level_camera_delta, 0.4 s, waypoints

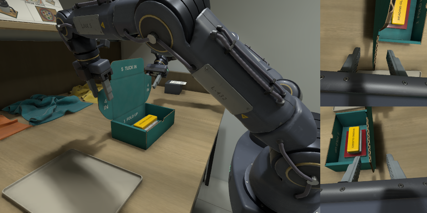R -45 209 818, -36 61 -70, -88 2 47, 50. L -186 183 555, 16 95 26, 88 -2 -47, 52. Base. Camera 363, 1 36 93, 100 -4 0

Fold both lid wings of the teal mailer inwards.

R500500501500500500460 L500500501501500500460 B500500500
